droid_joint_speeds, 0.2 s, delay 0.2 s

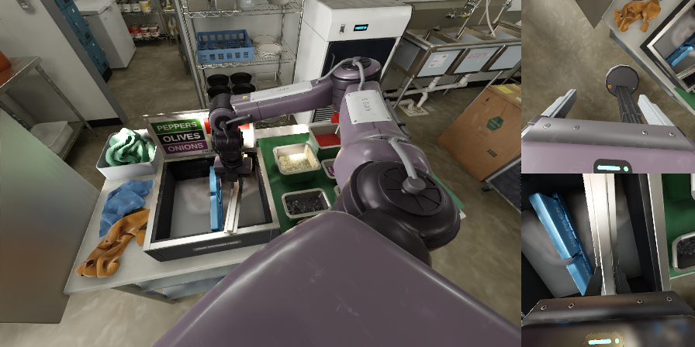R joints 90 61 -104 108 -77 -4 7, 433 -284 171, 0 0 -100, -76 -64 0, 20. L joints 0 147 32 114 -81 62 137, 366 251 535, 0 0 -100, 0 -100 0, 110. Torso joints 924. Base. Head -47 52. Camera 107 -56 729, 42 -45 -79, -73 -68 0

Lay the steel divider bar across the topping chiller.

[0.14, -0.58, -0.23, -0.51, 0.18, 0.24, -0.30, 1.00, 0.01, 0.01, 0.00, 0.00, -0.01, 0.01, -0.01, 0.00, -0.003, 0.000, 0.000, 0.00, 0.00, 0.00]
